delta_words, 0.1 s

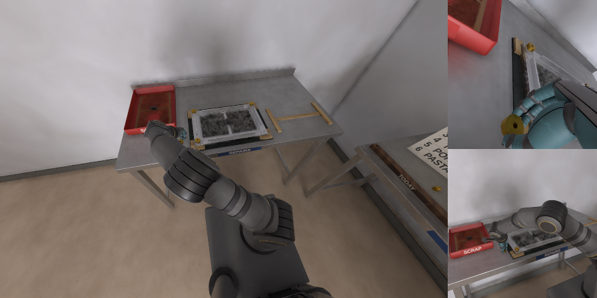R -212 579 462, 0 100 0, 36 0 93, 20, tips 13 22 104, 20 56 105, 5 53 105. Base. Head -12 54. Camera 630, 0 81 58, 100 0 0

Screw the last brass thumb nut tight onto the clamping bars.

R right 54 up 17 away 12 ccw 6 close 15t501512497i499494498m500494498 E499500
